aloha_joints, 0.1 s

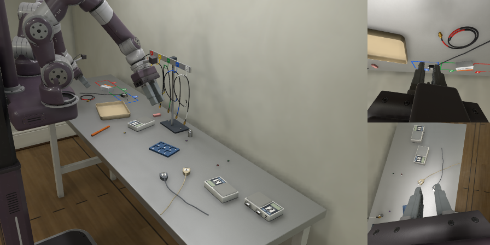R joints 14 -15 46 111 118 -33 109, 358 -374 314, 19 -54 -82, -95 -33 0, 27. L joints 51 36 42 85 92 30 27, 415 454 116, 56 -10 -82, 23 97 4, 20. Torso joints 846. Base. Camera -318 -1441 819, 54 72 -43, 81 -59 3
[0.897, 0.620, 0.732, 1.491, 1.604, 0.525, 0.478, 0.21, 0.251, -0.267, 0.811, 1.937, 2.061, -0.570, 1.900, 0.29, 0.846, 0.000, 0.000, 0.000]

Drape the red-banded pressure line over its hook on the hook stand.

[0.976, 0.755, 0.711, 1.379, 1.639, 0.526, 0.526, 0.21, 0.249, -0.267, 0.812, 1.936, 2.060, -0.572, 1.902, 0.29, 0.846, 0.000, 0.000, 0.000]
